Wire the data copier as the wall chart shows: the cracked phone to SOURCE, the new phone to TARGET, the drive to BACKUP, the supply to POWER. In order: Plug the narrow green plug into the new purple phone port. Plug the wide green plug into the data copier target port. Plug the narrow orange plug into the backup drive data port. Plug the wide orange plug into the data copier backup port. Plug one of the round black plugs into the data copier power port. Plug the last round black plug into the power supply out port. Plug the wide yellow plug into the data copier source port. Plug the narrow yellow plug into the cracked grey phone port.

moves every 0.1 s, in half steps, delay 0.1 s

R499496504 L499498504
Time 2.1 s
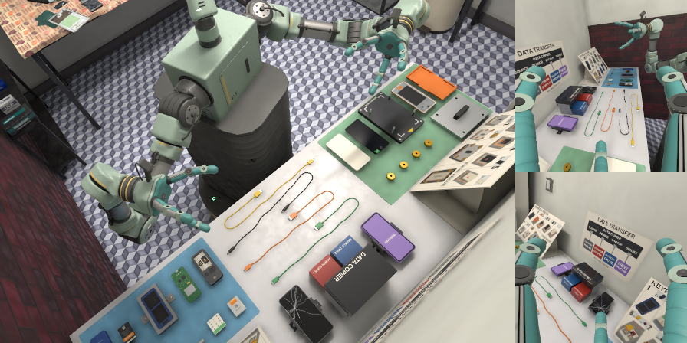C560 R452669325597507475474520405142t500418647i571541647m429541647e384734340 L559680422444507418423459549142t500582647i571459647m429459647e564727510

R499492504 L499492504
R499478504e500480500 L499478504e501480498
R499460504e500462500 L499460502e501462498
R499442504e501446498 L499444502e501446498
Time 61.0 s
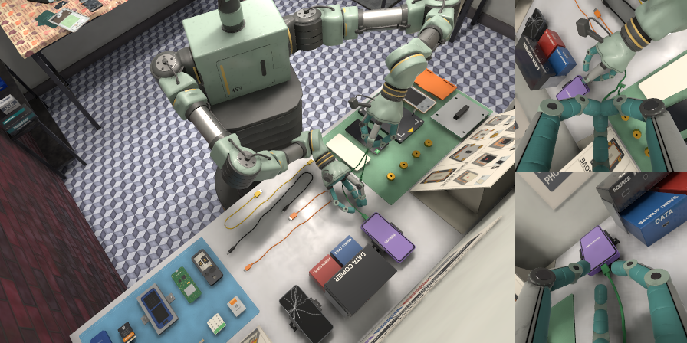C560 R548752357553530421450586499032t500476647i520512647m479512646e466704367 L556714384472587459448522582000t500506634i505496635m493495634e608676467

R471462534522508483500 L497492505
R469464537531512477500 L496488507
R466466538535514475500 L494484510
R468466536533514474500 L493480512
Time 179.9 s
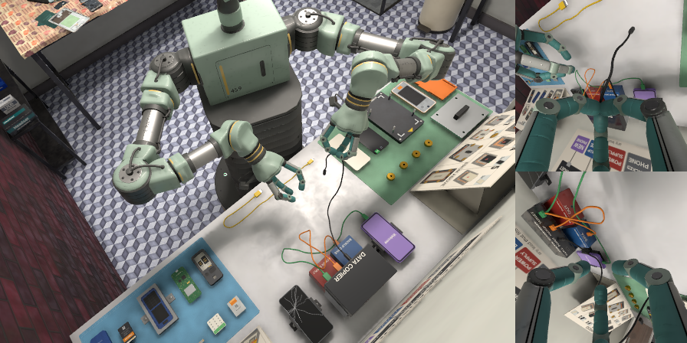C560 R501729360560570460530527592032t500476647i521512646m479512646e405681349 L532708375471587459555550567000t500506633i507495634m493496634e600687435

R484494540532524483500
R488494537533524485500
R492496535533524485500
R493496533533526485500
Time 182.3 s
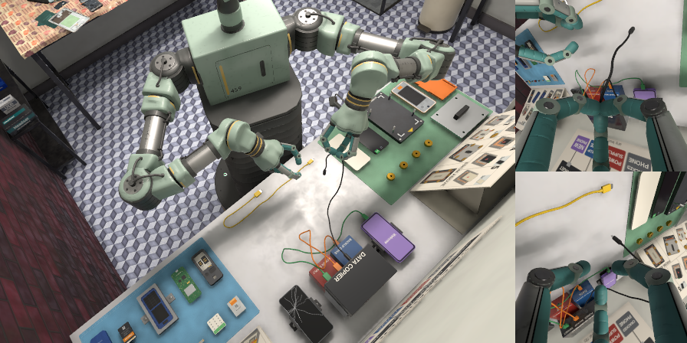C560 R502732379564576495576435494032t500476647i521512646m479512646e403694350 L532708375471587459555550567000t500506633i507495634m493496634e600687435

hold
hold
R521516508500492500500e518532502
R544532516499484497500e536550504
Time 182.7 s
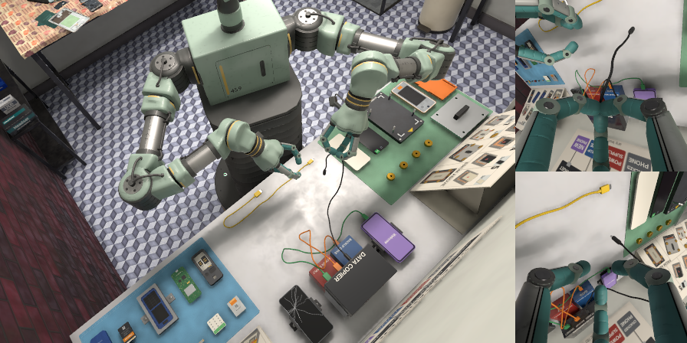C560 R502732379564576495576435493032t500476647i521512646m479512646e403694350 L532708375471587459555550567000t500506633i507495634m493496634e600687435

R562546522499480497500
R563546523498480496500
R558540520499484497500
R553532517499488497500
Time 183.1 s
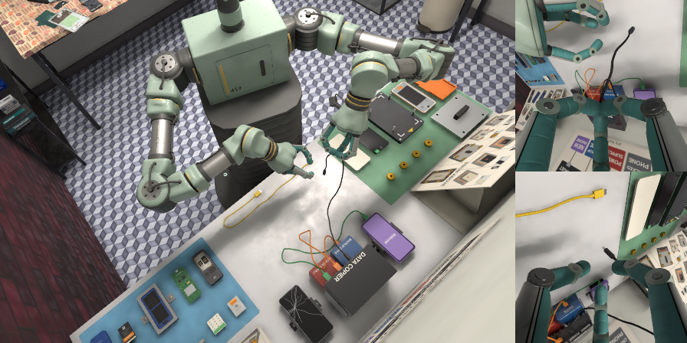C560 R513740383566576502575434503032t500476647i521512646m479512646e411702351 L532708375471587459555550567000t500506633i507495634m493496634e600687435

R547524511
R543518506
R537512505
R531508503
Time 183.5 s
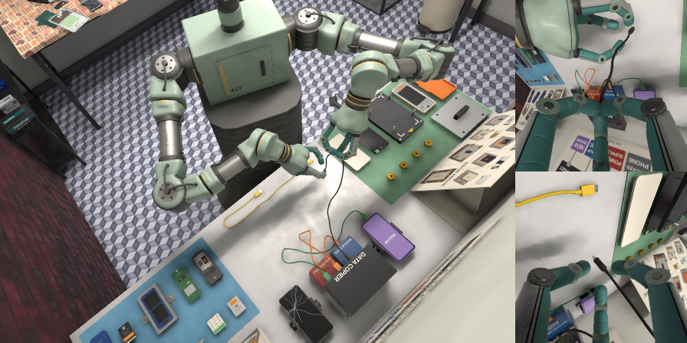C560 R522745384566575505575434506032t500476647i521512646m479512646e419708352 L532708375471587459555550567000t500506633i507495634m493496634e600687435

R519502503
hold
hold
hold
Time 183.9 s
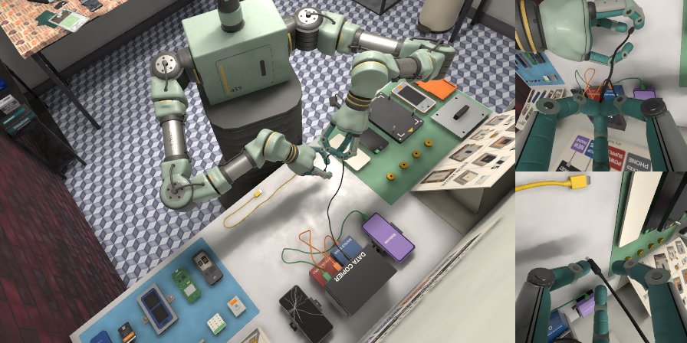C560 R526746385566575505575434505032t500476647i521512646m479512646e423709353 L532708375471587459555550567000t500506633i507495634m493496634e600687435

R496496502
Rt500504500i497498500m503499500
R496496502t500505500i496498500
Rt500505500m504498500
Rt500505500i496498500m503498500
Rt500505500i496498500m503498500
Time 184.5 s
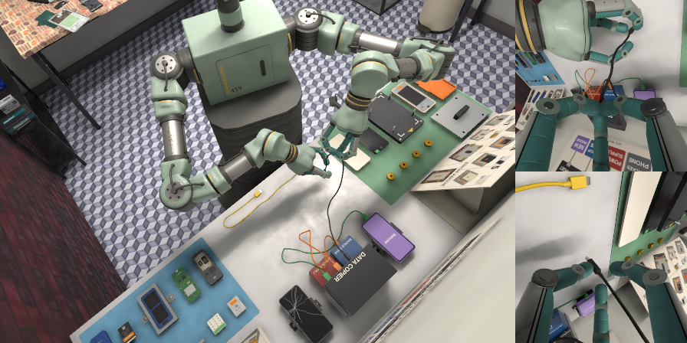C560 R525746385566575505575434505025t500480647i518510646m481511646e423709353 L532708375471587459555550567000t500506633i507495634m493496634e600687435

Rt500505500i496498500m503498500
Rt500505500i496498500m504498500
Rt500505500i496498500
Rt500505500i496498500m504498500
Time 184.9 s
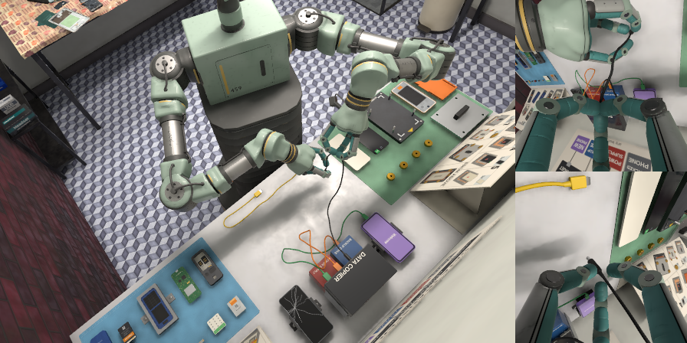C560 R525746385566575505575434505016t500486647i514508647m485509646e423709353 L532708375471587459555550567000t500506633i507495634m493496634e600687435

Rt500505500i496497500m504498500
Rt500505500i496497500m504498500
Rt500505500i496497500m504498500
Rt500504500i495498500m504498500
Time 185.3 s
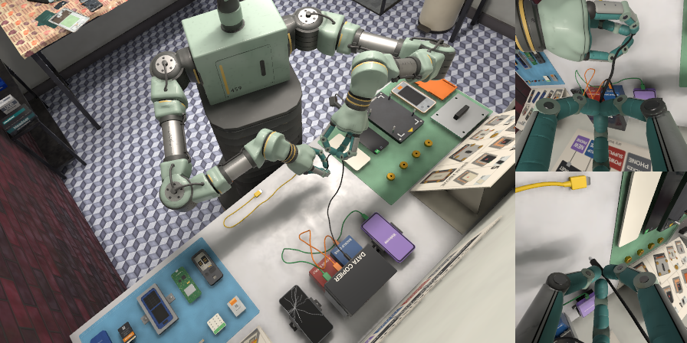C560 R525746385566575505575434505005t500492647i510505647m489507646e423709353 L532708375471587459555550567000t500506633i507495634m493496634e600687435

Ri495497500m504498500
Rt500506499i494497499m504497500
Rt500506499i493496499m505497500
Ri493495498m506496499
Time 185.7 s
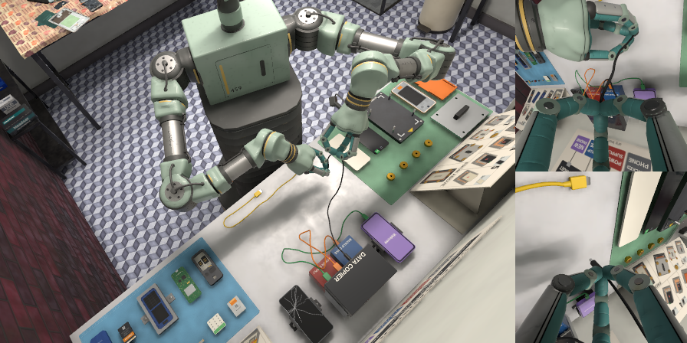C560 R525746385566575505575434505000t500494648i507505648m491505647e423709353 L532708375471587459555550567000t500506633i507495634m493496634e600687435

Rm507495499
Ri493495497m508495498
Rt500510495i488493493m510494494
Rt500517491i479488487m518489488
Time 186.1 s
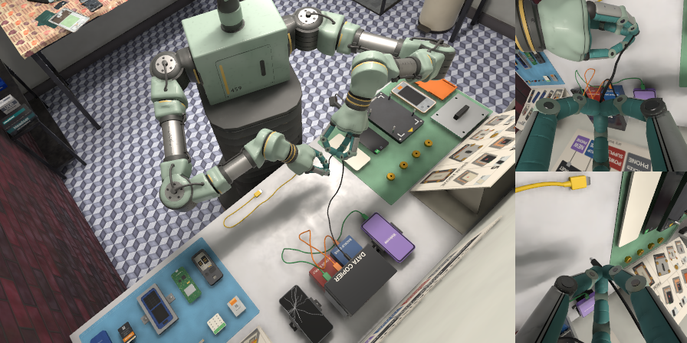C560 R525746385566575505575434505000t500494649i507504650m493505650e423709353 L532708375471587459555550567000t500506633i507495634m493496634e600687435

Rt500523486i472484479m525485480
Rt500524485i471483477m526484479
Rm526484479
hold
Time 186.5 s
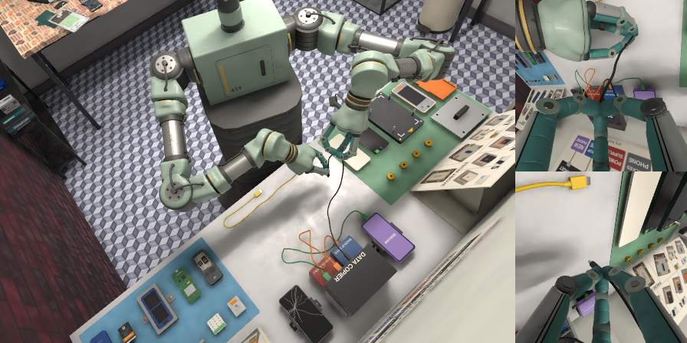C560 R525746385566575505575434505000t500496648i505504649m494505649e423709353 L532708375471587459555550567000t500506633i507495634m493496634e600687435

hold
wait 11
R488496493487492499500 L496498500
R476494482472484499500 L494500498
R467492474462478500500 L490504496
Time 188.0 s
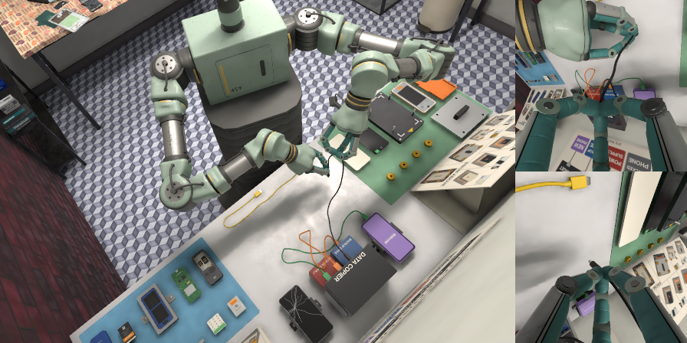C560 R525746384566575504575434507000t500496648i505504649m494505649e423709353 L532708375471587459555550567000t500506633i507495634m493496634e600687435

R464492475460476500500 L487506494
R464494475461476501500 L485508490
R465494473461476501500 L483510489
R465494473460478503500 L482512487t500495494i490506490m509506490
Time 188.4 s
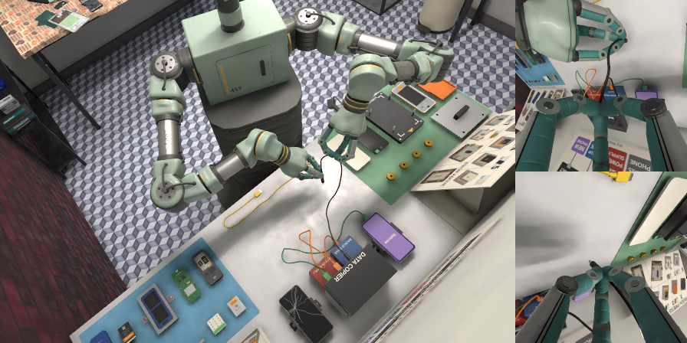C560 R519745379566575496572439533000t500496648i505505649m494505649e418705351 L530709373471587459555550567000t500506633i507495634m493496634e599688433

R465494473460478503500 L481514485t500508498i503499496m496498496
R467494474461478506500i472482477 L479516484t500517500i513493499m487493499
R465494473461478506500 L479516484t500518501i514491500m486491500
R467496474461478509500 L479516484
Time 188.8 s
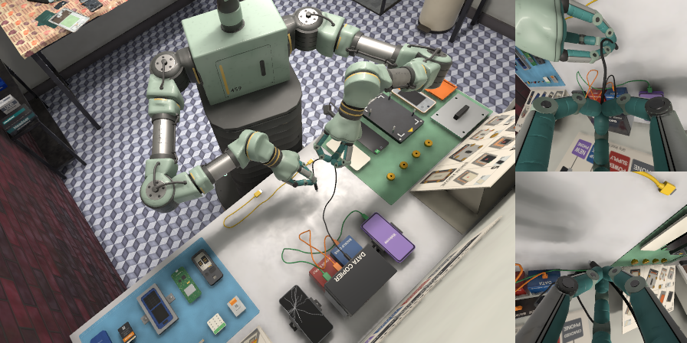C560 R513744374566574487566451556000t500496648i505505649m494505649e412702351 L527712371471587459555550567007t500513632i510495630m490495631e597690429

R467496474461478509500 L479514484t500504500i506497501
R467494474460478510500 L480514487m498499501
R465494473462478511500 L481512488
R465494473462478511500 L483510489
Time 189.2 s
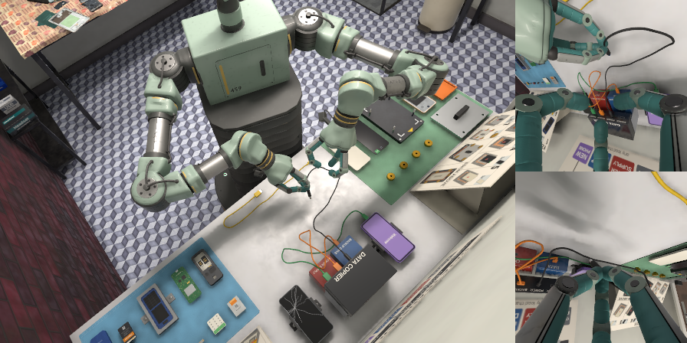C560 R508744368565573478559470575000t500496648i505504649m494504649e407698350 L524715367471587459555550567033t500525633i521488632m479488632e595692426

R467496474462478511500 L486508491
R467496474463478514500 L490506494
R467496474462480516500 L492502497
R467496474463480517500 L497490505
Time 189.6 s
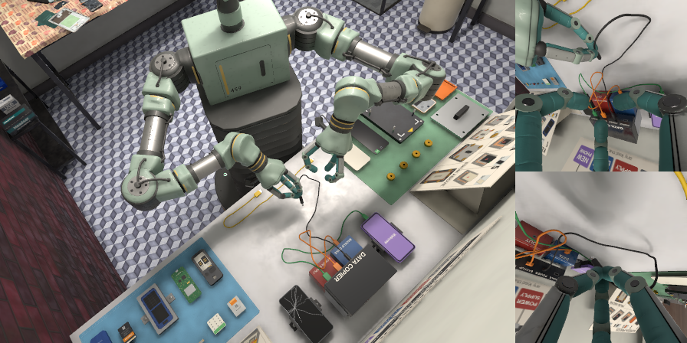C560 R502743363563572470549494587000t500496648i505505649m494504649e402695350 L522717365471587459555550567033t500524633i521488633m479488633e593694423

R467498474463480517500 L499480513
R467496474463480517500 L501470522
R467496474464480520500 L499470523
R467498474464480520500 L499470523
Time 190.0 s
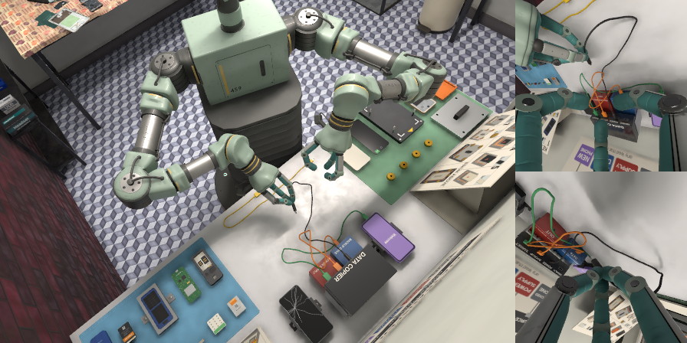C560 R496743358560570461537519591000t500496648i505505649m494504649e399692350 L521715367471587459555550567033t500524633i521488633m479488633e594691423

R469496474466480521500 L499472521t500495500i496502500m504502500e502488501
R472500473464480522500 L500480514t500494500m505503500e500494500
R476500471466482524500 L500488507i496502500
R483502470466482524500 Lt500496500i496502500m505503500
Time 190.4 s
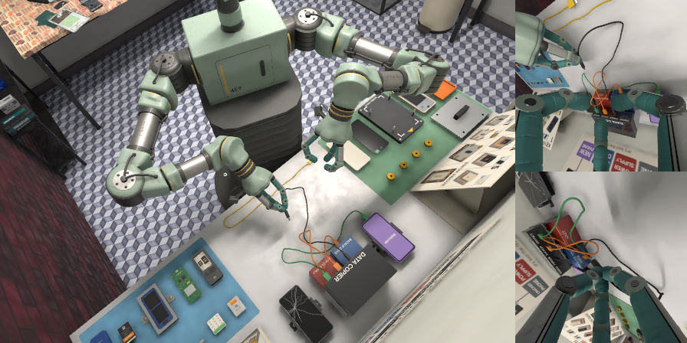C560 R490743352557568453522543588000t500496648i505505649m494504649e395688351 L522711370471587459555550567027t500521633i519489633m481489633e595688424

R488504466466482524500 Lt500501499i498501499m502501498
R498508466465482525500 Lt500497498i494503497m506504496
R507510462467482526500 Lt500500499i498501499m503502498
R516516460468482527500 Lt500495497i493504496m507504496
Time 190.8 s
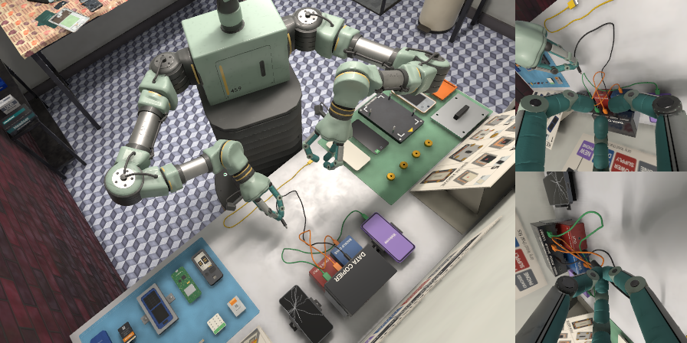C560 R488744346553565445504563578000t500496648i505505649m494504649e396686350 L522710370471587459555550567019t500518632i516491632m486492631e595688425

R522516457468484527500 Lt500499501i500500502m499499502
R527518458468484527500 Lt500498500i497502499m502501500
R532518457468484527500 Lt500501502i503498503m496498503
R537520457471486527500
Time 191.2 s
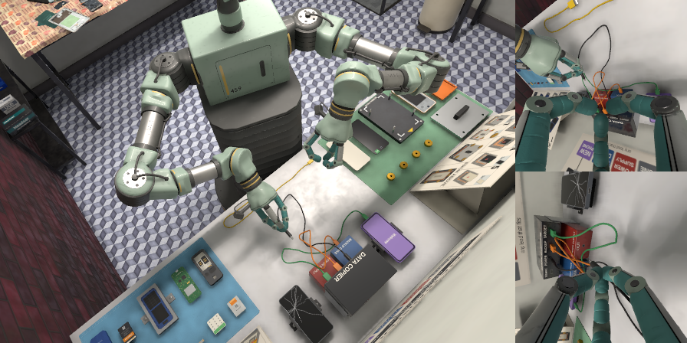C560 R492747338548562438485576563000t500496648i505505649m494504649e403685349 L522710370471587459555550567012t500515631i512493631m489493631e595688425

R543520458475488524500 Lt500501501
R546520461481490519500
R546522465486492515500
R538524474491496511500
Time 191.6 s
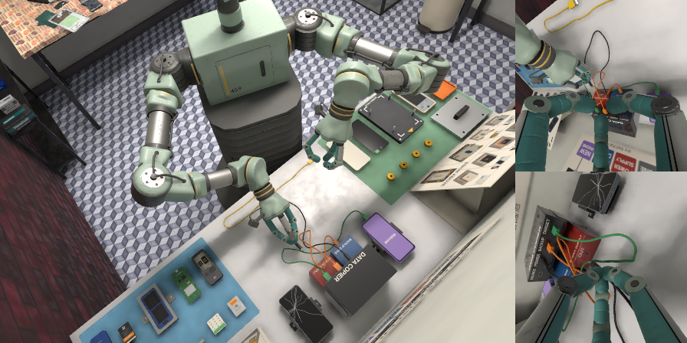C560 R499751330544558432468581549000t500496648i505505649m494504649e414685349 L522710370471587459555550567016t500516632i514492633m486492632e595688425

R527526484
R520528491
R513528494
R508518498
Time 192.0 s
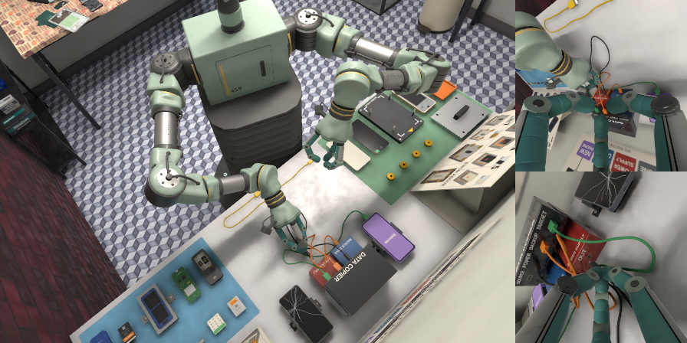C560 R505756326542558430463581545000t500496648i505505649m494504649e421688349 L522710370471587459555550567016t500516632i514492633m486492632e595688425

R503506499
R499500502500498500500
R499498502
hold
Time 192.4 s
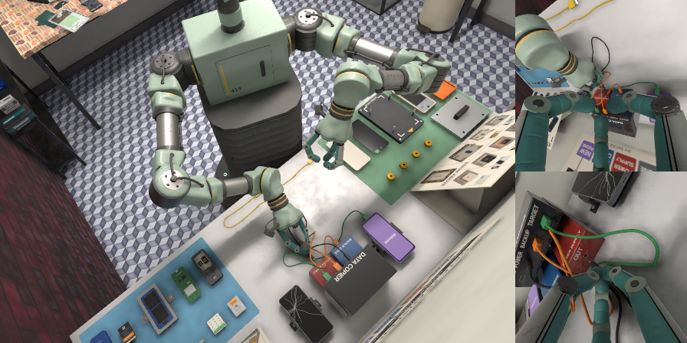C560 R507759325543558430463581545000t500496648i505505649m494504649e423690349 L522710370471587459555550567016t500516632i514492633m486492632e595688425

hold
hold
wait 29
R502496501492512502500
R503496502483520504500
